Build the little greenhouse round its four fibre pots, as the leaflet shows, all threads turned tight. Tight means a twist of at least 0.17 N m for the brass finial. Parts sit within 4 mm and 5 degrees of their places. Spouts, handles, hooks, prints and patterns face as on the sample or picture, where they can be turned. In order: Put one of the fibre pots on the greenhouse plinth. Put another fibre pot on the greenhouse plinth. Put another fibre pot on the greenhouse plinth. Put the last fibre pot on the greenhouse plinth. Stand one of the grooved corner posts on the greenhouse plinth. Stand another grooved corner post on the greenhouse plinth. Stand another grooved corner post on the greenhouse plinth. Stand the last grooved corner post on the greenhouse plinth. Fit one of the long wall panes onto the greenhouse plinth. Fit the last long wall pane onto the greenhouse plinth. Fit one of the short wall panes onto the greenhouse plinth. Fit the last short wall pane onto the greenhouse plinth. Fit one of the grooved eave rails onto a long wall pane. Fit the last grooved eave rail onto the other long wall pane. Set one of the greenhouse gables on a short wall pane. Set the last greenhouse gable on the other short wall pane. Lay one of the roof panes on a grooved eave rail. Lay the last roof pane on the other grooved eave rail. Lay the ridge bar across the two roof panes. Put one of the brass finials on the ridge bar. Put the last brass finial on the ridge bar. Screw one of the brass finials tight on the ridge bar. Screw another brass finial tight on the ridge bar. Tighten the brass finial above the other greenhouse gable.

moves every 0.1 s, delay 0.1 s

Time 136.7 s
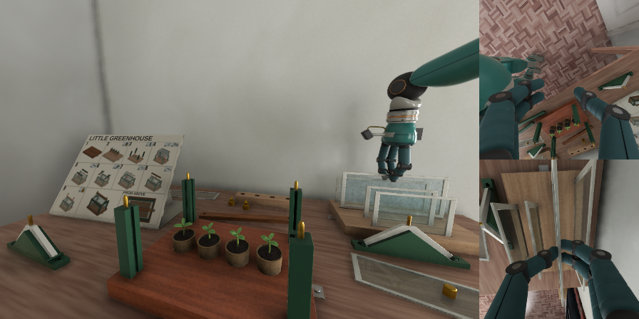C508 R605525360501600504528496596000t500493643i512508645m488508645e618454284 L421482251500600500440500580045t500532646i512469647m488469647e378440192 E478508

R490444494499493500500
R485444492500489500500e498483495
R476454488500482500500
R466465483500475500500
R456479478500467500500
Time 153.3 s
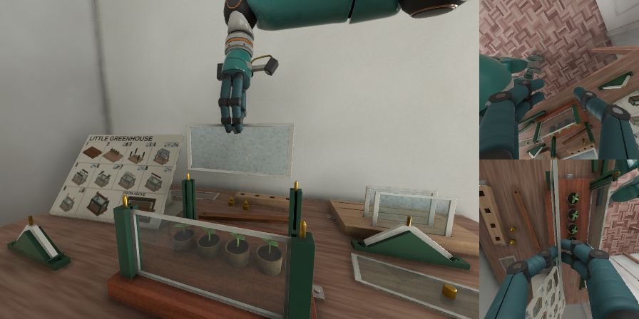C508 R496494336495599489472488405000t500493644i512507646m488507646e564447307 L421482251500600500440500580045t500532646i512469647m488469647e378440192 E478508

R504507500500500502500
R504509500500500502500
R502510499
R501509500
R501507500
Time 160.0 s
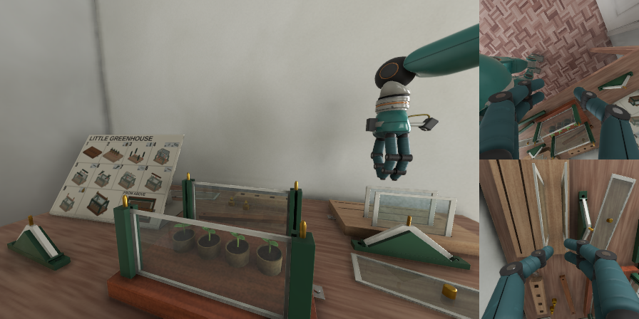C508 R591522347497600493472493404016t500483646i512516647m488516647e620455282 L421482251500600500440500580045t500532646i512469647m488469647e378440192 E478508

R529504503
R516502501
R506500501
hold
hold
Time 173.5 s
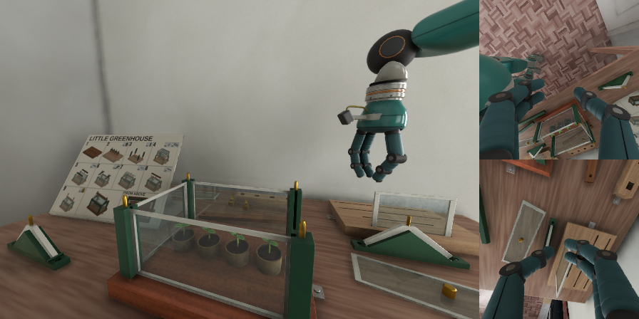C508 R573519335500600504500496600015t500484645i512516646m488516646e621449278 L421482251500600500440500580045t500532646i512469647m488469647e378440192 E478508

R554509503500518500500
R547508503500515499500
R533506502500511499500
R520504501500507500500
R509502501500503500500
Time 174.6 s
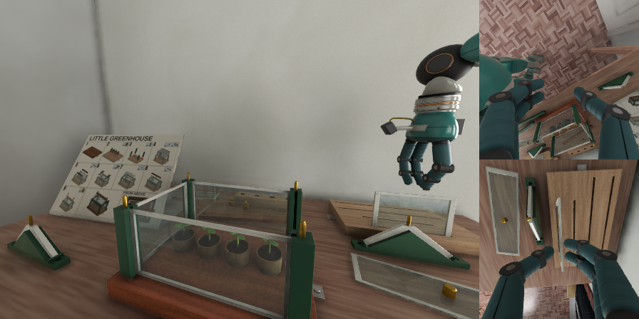C508 R599524337502600504529496596015t500484645i512516646m488516646e629451268 L421482251500600500440500580045t500532646i512469647m488469647e378440192 E478508

R498521503t500501500i500498500m500498500
R499519502t500503499i500497499m500497499
R500512501t500501500i500498500m500498500
R500506499t500504499i500497499m500497499
R500502499t500500501i500500501m500500501
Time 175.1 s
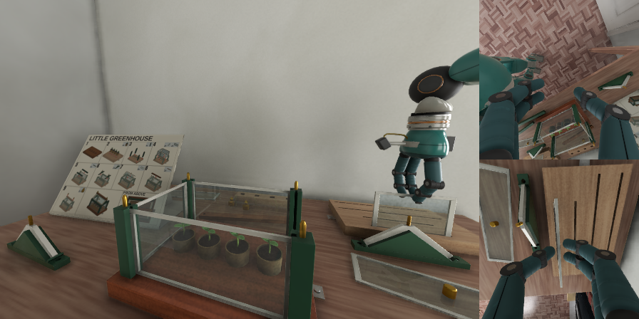C508 R598533338502600503529496596011t500485644i512514646m488514646e628452271 L421482251500600500440500580045t500532646i512469647m488469647e378440192 E478508

Rt500503499i500497499m500497499
Rt500501501i500498501m500498501
Rt500503501i500496501m500496501
Ri500497501m500497501
Rt500504500i500495500m500495500
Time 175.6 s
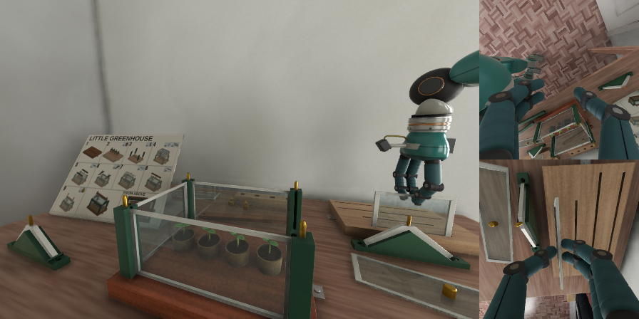C508 R598533338501600504529496596005t500488645i512510647m488511647e628453271 L421482251500600500440500580045t500532646i512469647m488469647e378440192 E478508

Rt500505500i500494500m500494500
Rt500501499i500497499m500497499
Rt500512494i500490495m500491495
Rt500523486i500482490m500482490
Rt500531480i500477487m500477487
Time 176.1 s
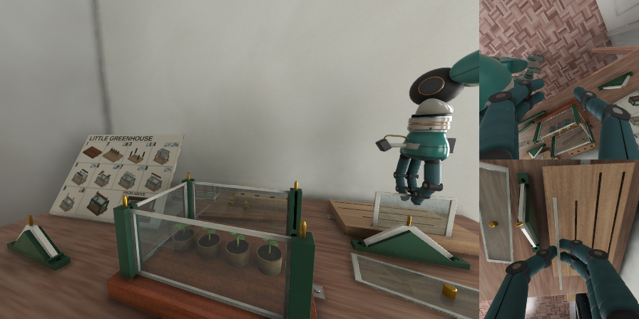C508 R598533338501600504529496596000t500491645i512506646m488507646e628453271 L421482251500600500440500580045t500532646i512469647m488469647e378440192 E478508

Rt500529481
hold
Ri500477487
hold
R500499500
R500496500
R500492500
R499482500
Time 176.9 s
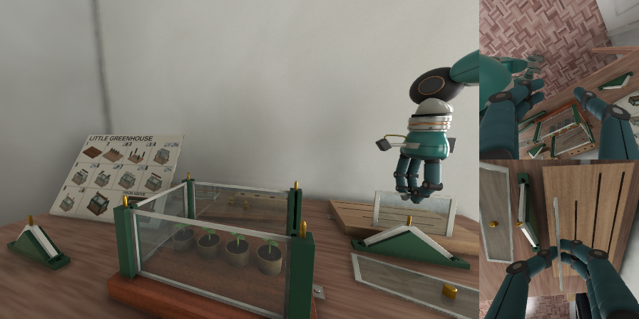C508 R598532338502600504529496596000t500492644i512506646m488506646e628452270 L421482251500600500440500580045t500532646i512469647m488469647e378440192 E478508

R498472500500498500500
R492463498500494500500
R484460496500488499500
R471463494500479499500
R458468492500471500500
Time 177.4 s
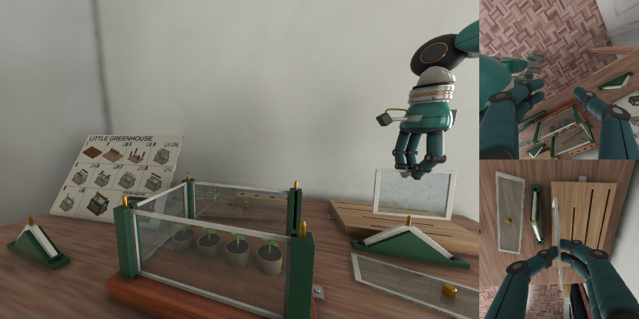C508 R593514337502600505515495599000t500492644i512506646m488507646e628450269 L421482251500600500440500580045t500532646i512469647m488469647e378440192 E478508

R449475490500465500500e489492512
R445478489500461500500e486489515
R444479489501459501500e483489518
R444480489500460501500e480489520
R444480489500460501500
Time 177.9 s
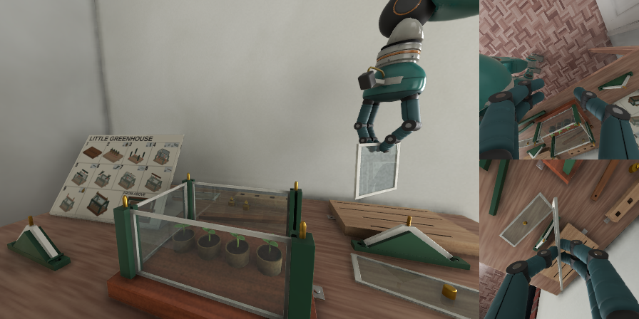C508 R565501331498600505447494585000t500492644i512506646m488507646e620445278 L421482251500600500440500580045t500532646i512469647m488469647e378440192 E478508

R444479489501460501500
R443480489501459501500
R443481489500459501500
R443484489499459501500e463488522
R443488489500459502500e460489521
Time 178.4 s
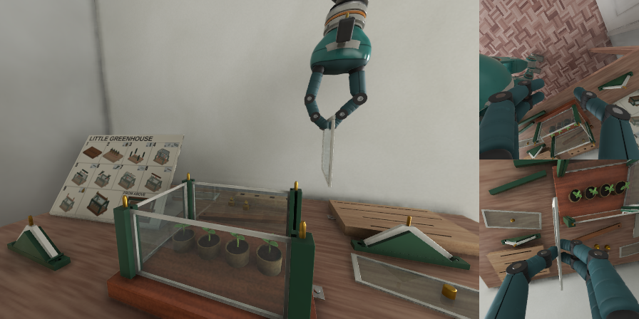C508 R534491325493600502403493524000t500492644i512506646m488507646e602439291 L421482251500600500440500580045t500532646i512469647m488469647e378440192 E478508

R447492490500462502500
R453497491500466501500
R466497493500475501500
R479499496500485501500
R490500498500493501500
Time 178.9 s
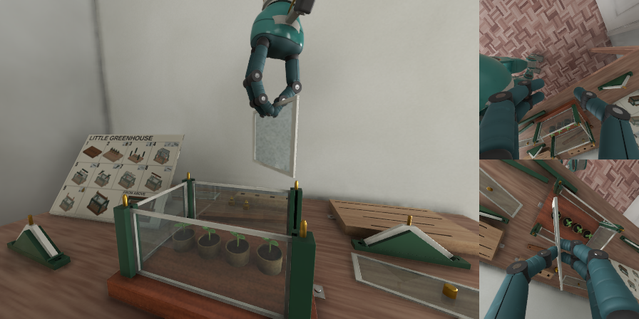C508 R509487319492600496407491464000t500492644i512506646m488507646e585437299 L421481251500600500440500580045t500532646i512469647m488469647e378440192 E478508

hold
hold
R501500500500500500500
hold
B501503496
B502507489
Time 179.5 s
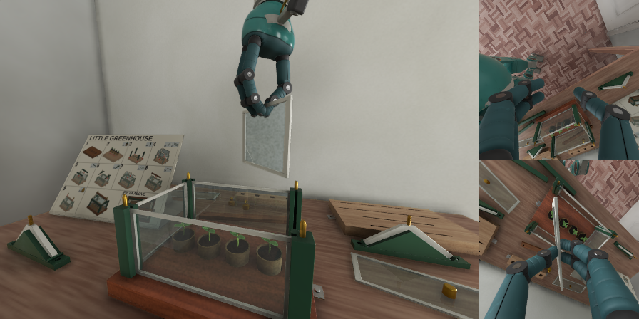C508 R508487319491600496409490461000t500492644i512506646m488507646e584437299 L421481251500600500440500580045t500532646i512469647m488469647e378440192 E478508

B504511482
B505516475
B507521467
B508524461
B510527456
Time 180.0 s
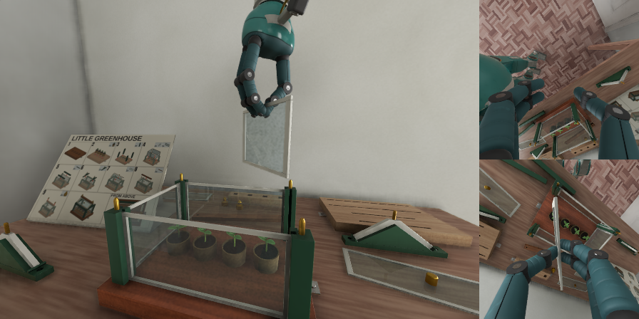C508 R508487319491600496409490461000t500492644i512506646m488507646e584437299 L421481251500600500440500580045t500532646i512469647m488469647e378440192 E478508

B511530452
R499500501t500527483i500476486m500477487 B512533448
B512534444
B513536442
B513536442
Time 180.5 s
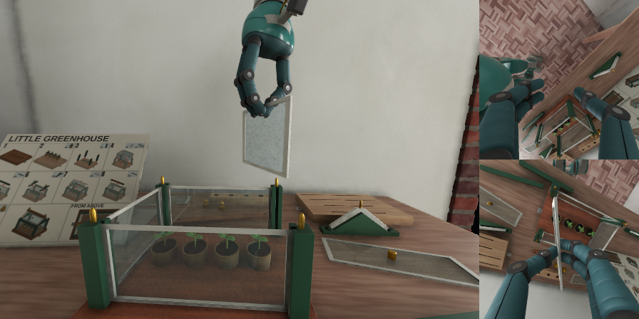C508 R508487319491600496409490461000t500492644i512506646m488506646e584437299 L421481251500600500440500580045t500532646i512469647m488469647e378440192 E478508

B513535442
B513535442
B512534445
B511532448
B511530452
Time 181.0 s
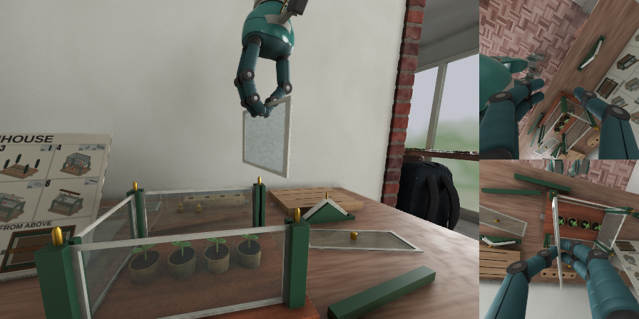C508 R508487319491600496409490461000t500492644i512506646m488506646e584437298 L421481251500600500440500580045t500532646i512469647m488469647e376440194 E478508

B510527457
B508524462
B506520468
B505515476
B504510483
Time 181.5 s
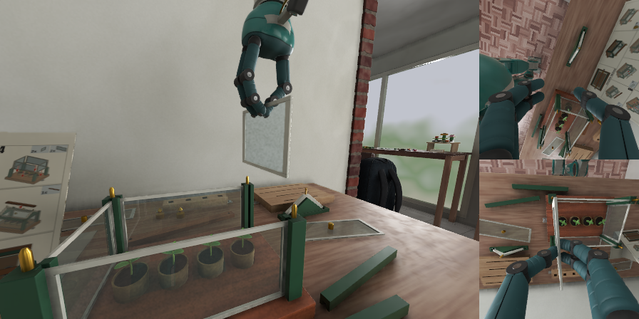C508 R508487319491600496409490461000t500492644i512506646m488506646e584437299 L421482251500600500440500580045t500532646i512469647m488469647e378440193 E478508

B502506490
hold
hold
R502504496
R503510495
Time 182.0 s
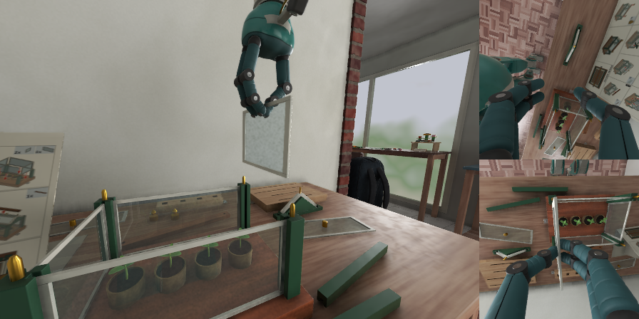C508 R508487319491600496409490461000t500492644i512506646m488506646e584438299 L421481251500600500440500580045t500532646i512469647m488469647e378440192 E478508

R502514497500501500500
R501513499
R500508499
hold
hold
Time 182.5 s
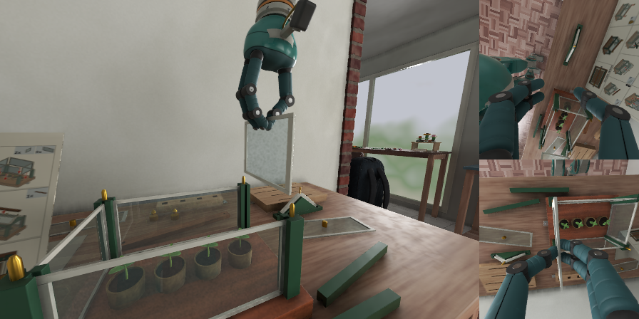C508 R509493317491600496408490461000t500492644i512506646m488506646e586439300 L421481251500600500440500580045t500532646i512469647m488469647e378440192 E478508

hold
R501502499502500501500
R501505498503500502500
R501508497503501502500
R501511498503501502500
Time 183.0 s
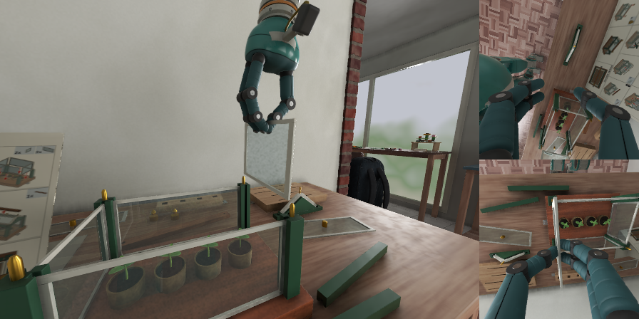C508 R509495317489599499408490461000t500492644i512506646m488506646e587440299 L421481251500600500440500580045t500532646i512469647m488469647e378440192 E478508

R500511499502500501500
R500509500
R500507499
R501505498
R501504499
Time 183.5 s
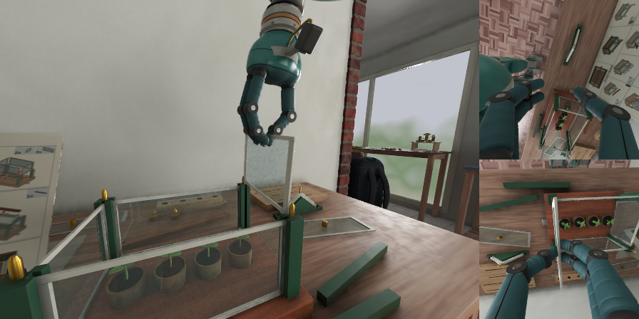C508 R509500316488599501408489461000t500492644i512506646m488506646e589442299 L421481251500600500440500580045t500532646i512469647m488469647e378440192 E478508

R500505500
R499505502498500499500
R498504504496500498500
R498502505496500498500
R498501504496500499500
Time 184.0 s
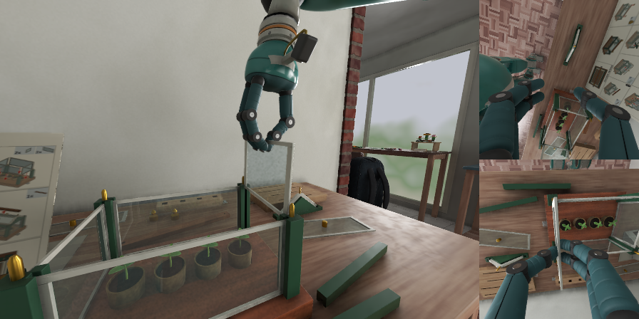C508 R509502317490599497408490462000t500492644i512506646m488506646e588443301 L421481251500600500440500580045t500532646i512469647m488469647e378440192 E478508

hold
R500500501
hold
hold
R500505500500500499500
R500511500e498500501
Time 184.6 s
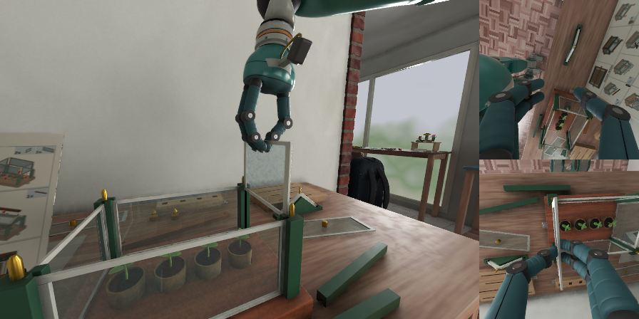C508 R508502318491599495408489462000t500492644i512506646m488506646e586444301 L421481251500600500440500580045t500532646i512469647m488469647e378440192 E478508

R500519500
R500525500
R500530500
R500531500
R500530500
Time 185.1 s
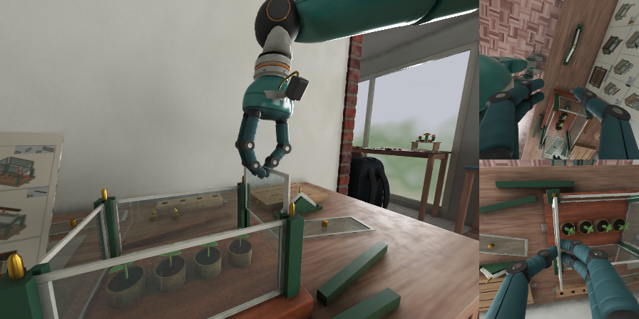C508 R508515318491599494408490462000t500492644i512506646m488506646e586447303 L421481251500600500440500580045t500532646i512469647m488469647e378440192 E478508

R500527500
R500522500e497506502
R500516500
R500508500
R500506500
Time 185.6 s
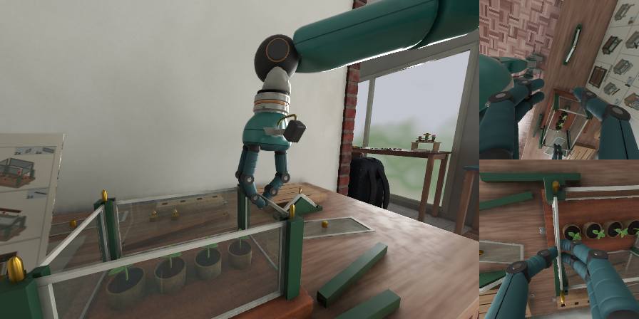C508 R508527318491599494408490462000t500492644i512506646m488506646e585452305 L421482251500600500440500580045t500532646i512469647m488469647e378440191 E478508

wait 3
Rt500514493i500487493m500488494
Rt500499500i500499500m500499500
Rt500499500i500501500m500501500
Rt500498500i500503500m500503500
Rt500498500i500503500m500503500
hold
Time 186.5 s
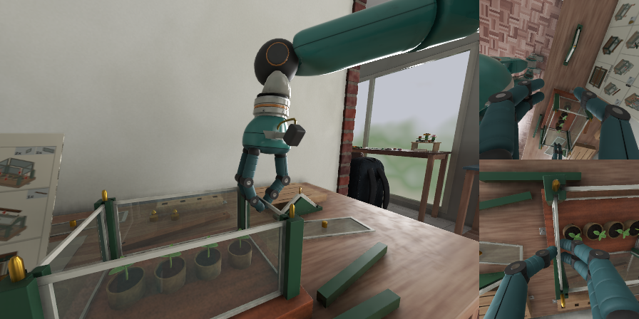C508 R508528318491599494408490462002t500489645i512509646m488509646e585453305 L421482251500600500440500580045t500532646i512469647m488469647e378440192 E478508

hold
Ri500503500m500502500
Rt500499500m500502500
Rt500498500m500502500
hold
Rt500499501m500501500
hold
